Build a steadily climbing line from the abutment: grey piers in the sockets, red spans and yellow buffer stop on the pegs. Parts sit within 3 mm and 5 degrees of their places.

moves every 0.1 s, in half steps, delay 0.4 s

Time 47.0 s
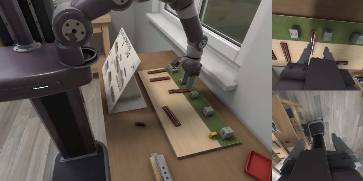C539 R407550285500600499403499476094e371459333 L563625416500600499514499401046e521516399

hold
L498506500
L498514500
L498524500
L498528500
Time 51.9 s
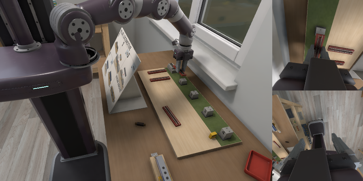C539 R407550285500600499403499476094e371459333 L563626451501600496403500475025e516533417

L498508498
L498506500
L498506500
L498506500
L498506500
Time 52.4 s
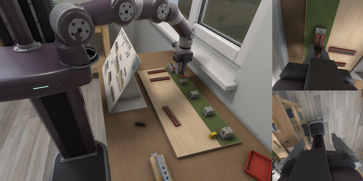C539 R407550285500600499403499476094e371459333 L563629451500600497403500476025e516536417

hold
hold
L498498500
hold
hold
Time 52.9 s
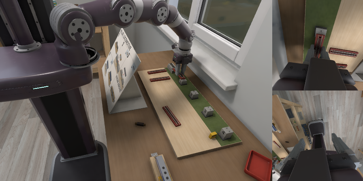C539 R407550285500600499403499476094e371459333 L563631451500600497403500476025e516538417

L498498498500500500513
hold
hold
L498498500
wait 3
L496488499500498500500
L494478501500492500500
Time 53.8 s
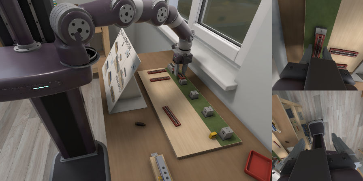C539 R407550285500600499403499476094e371459333 L563631451500600497403500476038e516539417

L482470506502476500500
L468472513502458502500
L461482520502446502500
L456492521502440502508
L456496521502438502500
L456498521502436502500
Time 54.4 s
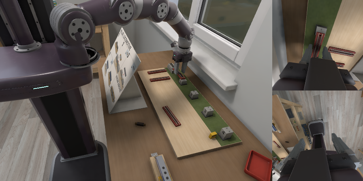C539 R407550285499600499403499476094e371459333 L562628452501600497405500468038e515534418

L456498521502438502500
L454498521502438502500
L456496523502438502500
L454498521500438502500
L456498521500438500500
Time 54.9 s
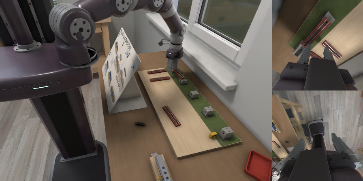C539 R407550285500600499403499476094e371459333 L550626458501600499440500420046e509525422

L457500519500438500500
L459502519500442500500
L464506516500448502500
L475506511500464502500
L487506505500482500500
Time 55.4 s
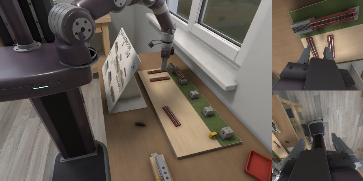C539 R407550285500600499403499476094e371459333 L538626464500600500494500400046e503522427

hold
hold
L498498498502500500500
hold
hold
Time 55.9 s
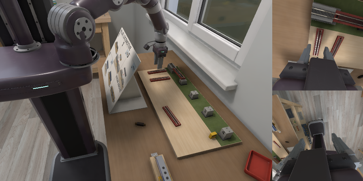C539 R407549285500600499403499476094e371459333 L532628468500600499528499404046e501523429

L498504498
L498512498
L500522498
L500528498
L498528498
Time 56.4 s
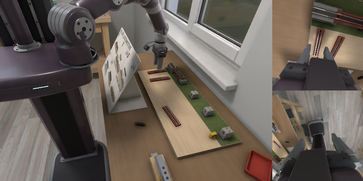C539 R407550285500600499403499476094e371459333 L532628468500600500528500404046e501523429

L498522500
L498516498
L498510498
L498506498
hold
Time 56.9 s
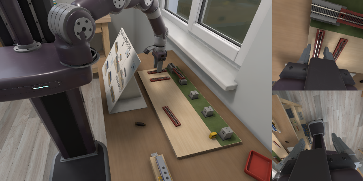C539 R407549285500600499403499476094e371459333 L532635468500600500528500404046e501529430

hold
L498498498500500500469
hold
hold
hold
